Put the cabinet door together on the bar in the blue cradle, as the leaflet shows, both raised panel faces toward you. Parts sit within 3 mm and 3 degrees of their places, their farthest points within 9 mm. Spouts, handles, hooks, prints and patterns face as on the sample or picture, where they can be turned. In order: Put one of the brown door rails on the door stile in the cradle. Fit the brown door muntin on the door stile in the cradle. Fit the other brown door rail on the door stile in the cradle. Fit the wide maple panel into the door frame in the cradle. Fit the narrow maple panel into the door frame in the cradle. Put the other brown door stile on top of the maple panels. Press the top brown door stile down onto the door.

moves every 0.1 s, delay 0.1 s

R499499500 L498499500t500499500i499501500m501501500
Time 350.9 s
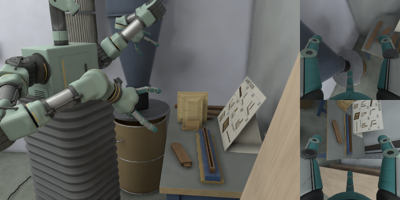C518 R497581460562557553577466447142t500418647i571541647m429541647e401567396 L499541663565557550562498422142t500582647i571459647m429459647e507490585

R500501502 L499496499500501500500t500491500i492505500m508505500
R502504505500499499500 L499493498500502501500t500488500i490506500m510506500
R505510511500498497500 L501487494500505502500t500489500i490505500m510505500
R510517517499496496500 L503482489500507503500t500492500i490505500m510505500
R514524525499495495500 L507477481501511505500t500494500i490505500m510505500
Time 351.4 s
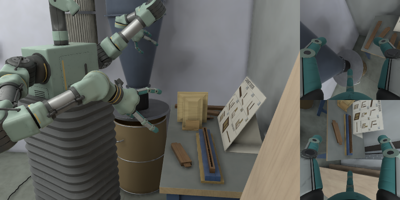C518 R498583463563556554577464448142t500418647i571541647m429541647e403570397 L499539661566558548559499420122t500569647i560465647m440465647e506489583

R518531531499494494500 L512475473501513508500t500495500i491506500m509506500
R519532532499494494500 L517477465502516510500t500495500i491506500m509506500
R518530529499495494500 L522481460502517512500t500493500i490506500m510506500
R513522522499496496500 L525488458502517512500t500492500i496502500m504502500
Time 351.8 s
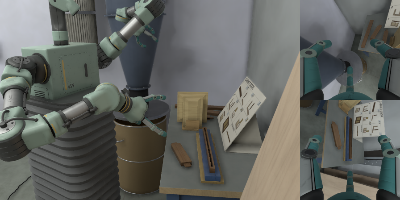C518 R505592472562553558578459453142t500418647i571541647m429541647e410577402 L503532653567563540548504412103t500563647i550471647m450471647e505487575

R508515516499497497500 L527494459502516512500t500491500i496502500m504502500e509516456
R504508509499498498500 L525500464502514510500t500492500
L522503471502512509500t500500499i494504500m506504500
L517505480501509506500t500489499i479512496m521512496
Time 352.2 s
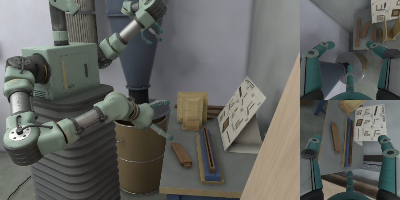C518 R509600478562551560578455458142t500418647i571541647m429541647e414582406 L513529636564572528526514404085t500552647i544475647m456475647e507492557

L511505487501507504500t500497500i499500500m501500500
R498498501 L506504493500504502500i505497500m495497500
hold
hold
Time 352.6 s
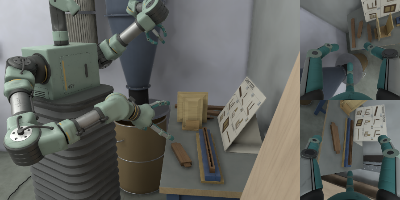C518 R509600478562551560578455458142t500418647i571541647m429541647e414582406 L517531631562575524518516403073t500548647i537478646m463478646e508494554

L498498500500500500500
hold
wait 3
R498497500 L498498500
L497497500
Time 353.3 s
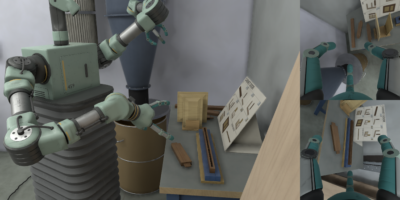C518 R509600478562551560578455458142t500418647i571541647m429541647e414582406 L518531631562575524518516403081t500549647i542476646m458476646e508494554

hold
hold
hold
hold
B499499496
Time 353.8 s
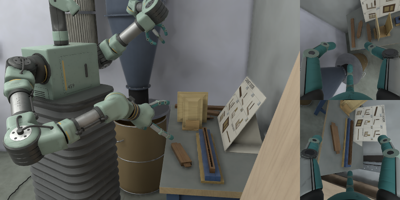C518 R509599478562551560578455458142t500418647i571541647m429541647e414582406 L517531631562575524518516403081t500549647i542476646m458476646e508494554

B496495484
B491489466
B486483449
B482479437
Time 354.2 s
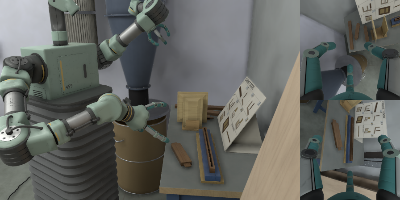C518 R501599468566552554575455451142t500418647i571541647m429541647e399582403 L521532620563575518509516402081t500549647i542476646m458476646e504494543

B480477431
B480477430
B482479436
B486483447
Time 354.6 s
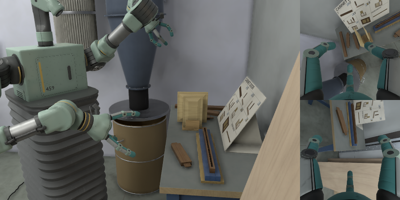C518 R473599446576551541564454438142t500418647i571541647m429541647e363582403 L522530591566575506491517402081t500549647i542476646m458476646e492494520

L503501503 B490489463
B495494481
hold
hold
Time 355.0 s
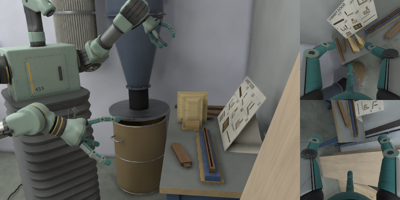C518 R463599440579551535559455434142t500418647i571541647m429541647e350582404 L522531581566575502484517403081t500549647i542476646m458476646e487494512

hold
hold
hold
L497502498501501500500
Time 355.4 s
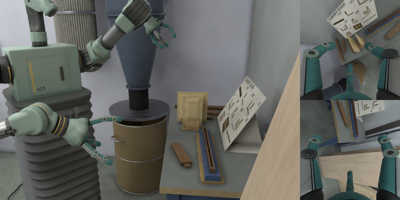C518 R464599441578551535560455434142t500418647i571541647m429541647e350582404 L523531582566575502484516403081t500549647i542476646m458476646e488494512

L499508494501502502500
L501517487503504504500
L502525481504506505500
L503535474506509507500
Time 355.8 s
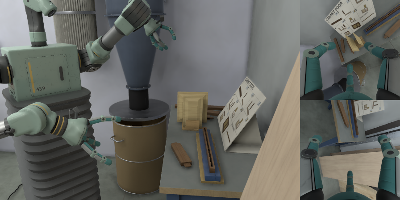C518 R463599441578551535560455434142t500418647i571541647m429541647e350582404 L522535579564577502481518404081t500549647i542476646m458476646e488496510

L503543470506511508500
L503548466507513509500
L504551465507513510500e499551465
L504552464507514510500e495553463
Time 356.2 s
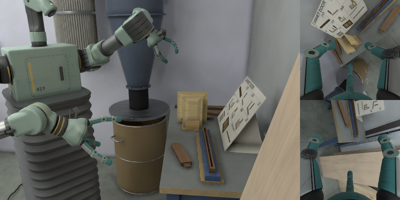C518 R464599441578551535560455434142t500418647i571541647m429541647e350582404 L524551567557582500466524409081t500549647i542476646m458476646e489508501

L504553464507514509500e491554466
L505552464506515509500e487552467
L506552464506516509500
L507552464505517510500
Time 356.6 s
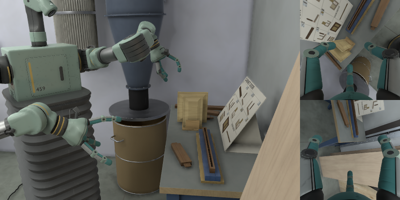C518 R464599440578551535560455434142t500418647i571541647m429541647e350582404 L525571554547589499448527419081t500549647i542476646m458476646e486527489

L509552464505517510500
L510552465504517511500
L511552465504517512500
L512552466504518512500
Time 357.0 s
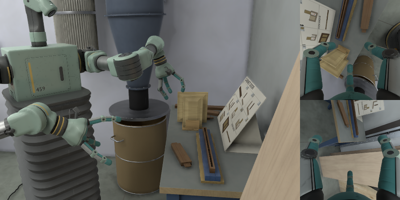C518 R463599440578551535560455434142t500418647i571541647m429541647e350582404 L528592539532595497426523436081t500549647i542476646m458476646e479547480

L512553467504518512500
L512553467503518512500e490539497
L512553467503518512500
L512554468503519512500
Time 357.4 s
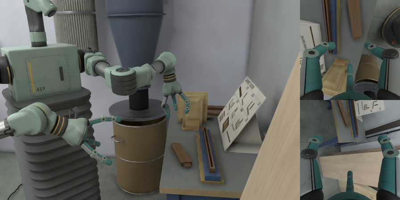C518 R463599440578551535560455434142t500418647i571541647m429541647e350582404 L532612527516599496411513456081t500549647i542476646m458476646e475560478

L511554470503518511500
L509551475503516509500
L506547479502513507500
L504540485501510505500
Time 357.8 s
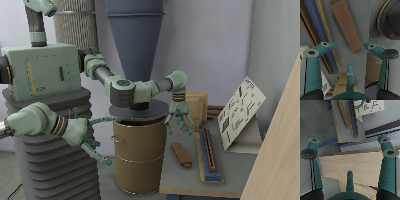C518 R463599440578551535560455434142t500418647i571541647m429541647e350582404 L534629518504600499404504473081t500549647i542476646m458476646e474569480

L503532490501507503500
L501521495
L500512499
L499505500
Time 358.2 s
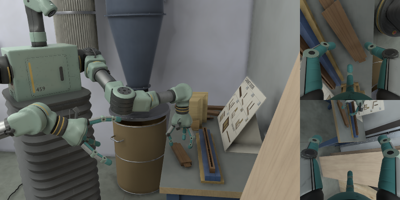C518 R463599440578551535560455434142t500418647i571541647m429541647e350582404 L535641514500600500402500481081t500549647i542476646m458476646e473577482

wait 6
L500498501
hold
hold
L499503501
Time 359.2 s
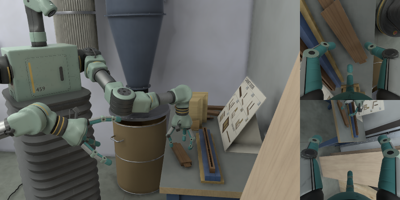C518 R463599440578551535560455434142t500418647i571541647m429541647e350582404 L535641514500600500402500481081t500549647i542476646m458476646e473577482

L498507501
L497515501
L497519500499501500500
L497519500
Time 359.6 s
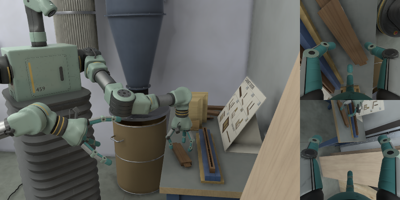C518 R463599440578551535560455434142t500418647i571541647m429541647e350582404 L535645514500600500402500481081t500549647i542476646m458476646e472579482

L498514500
L499507501500500500500
hold
hold
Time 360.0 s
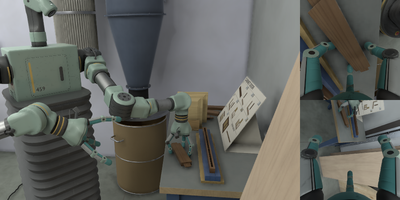C518 R463599440578551535560455434142t500418647i571541647m429541647e350582404 L534650514500600500402500482081t500549647i542476646m458476646e472582484

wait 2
Lt500492500i493504500m507504500
Lt500488500i490506500m510506500
Lt500488500i490506500m510506500
Lt500499500i499501500m501501500
Lt500488497i485509496m515509496
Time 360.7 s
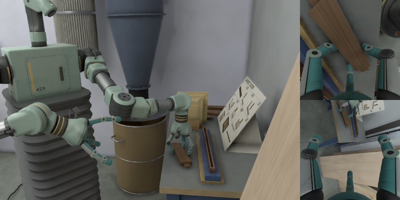C518 R463599440578551535560455434142t500418647i571541647m429541647e350582404 L534650514500600500402500482064t500540647i535479647m465480647e472583484

Lt500475491i471518487m529517487
Lt500467486i462523479m538522479
Lt500467486i470521482m530521482
Lt500463484i478523485m521524486
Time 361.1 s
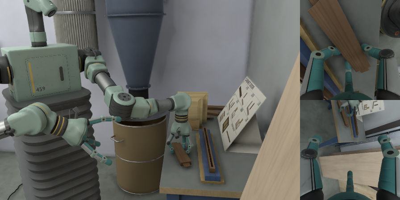C518 R463599440578551535560455434142t500418647i571541647m429541647e350582404 L534650514500600500402500482042t500538646i516481642m485481641e472583484

Lt500467488i491523492m508523493
Lt500471490i500521497m499522497
Lt500475492i505520499m494520499
Lt500478494i511517501m488518501
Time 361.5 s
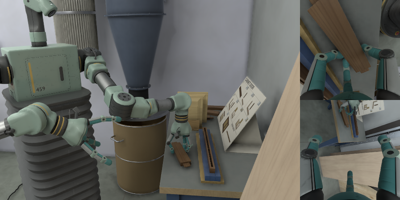C518 R463599440578551535560455434142t500418647i571541647m429541647e350582404 L534650514500600500402500482038t500539646i511482642m489481641e472583484

Lt500481495i513515501m487515501
L499496501t500483496i514510501m486511501
L499491501t500484496i512509501m488509501
L499483501t500481496i508512500m492512500
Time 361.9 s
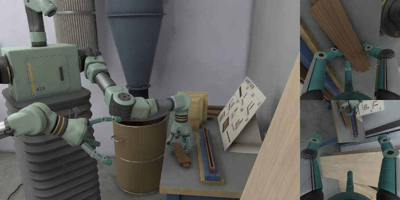C518 R463599440578551535560455434142t500418647i571541647m429541647e350582404 L534650514500600500402500482045t500541647i519483644m481483644e472582483

L500474500t500477494i489511494m510511494
L500471500t500473492i484514491m515514492
L499474500i485514491
L499483501t500475492i489514493m511514493
